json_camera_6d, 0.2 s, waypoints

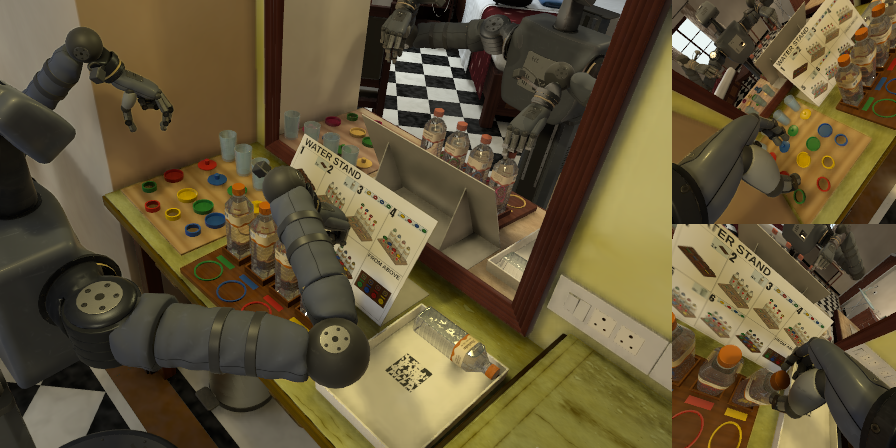R -31 48 1152, -8 78 62, 78 -33 53, 24, tips 15 20 124, 15 73 125, 7 44 73, -10 41 63, -22 40 57. L -444 -234 1358, -7 78 62, -94 15 -30, 53, tips 15 -13 124, 24 -80 125, 6 -81 125, -10 -40 66, -22 -39 60. Base. Camera 966, 7 -78 -62
{"right": {"position": [-0.031, 0.048, 1.152], "rotation": [-0.617, -0.526, 0.586, 0.783, -0.333, 0.526], "gripper": 0.024, "thumb": [0.015, 0.020, 0.124], "index": [0.015, 0.073, 0.125], "middle": [0.007, 0.044, 0.073], "ring": [-0.010, 0.041, 0.063], "little": [-0.022, 0.040, 0.057]}, "left": {"position": [-0.444, -0.234, 1.358], "rotation": [0.334, 0.602, -0.726, -0.940, 0.154, -0.304], "gripper": 0.053, "thumb": [0.015, -0.013, 0.124], "index": [0.024, -0.080, 0.125], "middle": [0.006, -0.081, 0.125], "ring": [-0.010, -0.040, 0.066], "little": [-0.022, -0.039, 0.060]}, "base": [0.000, 0.000, 0.000]}

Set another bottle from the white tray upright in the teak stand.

{"right": {"position": [-0.032, 0.047, 1.152], "rotation": [-0.647, -0.512, 0.565, 0.758, -0.353, 0.548], "gripper": 0.024, "thumb": [0.015, 0.019, 0.124], "index": [0.016, 0.072, 0.125], "middle": [0.007, 0.044, 0.074], "ring": [-0.010, 0.041, 0.064], "little": [-0.021, 0.039, 0.058]}, "left": {"position": [-0.444, -0.234, 1.358], "rotation": [0.334, 0.602, -0.726, -0.940, 0.154, -0.304], "gripper": 0.052, "thumb": [0.015, -0.013, 0.124], "index": [0.024, -0.080, 0.126], "middle": [0.006, -0.081, 0.125], "ring": [-0.010, -0.040, 0.065], "little": [-0.021, -0.039, 0.060]}, "base": [0.000, 0.000, 0.000]}
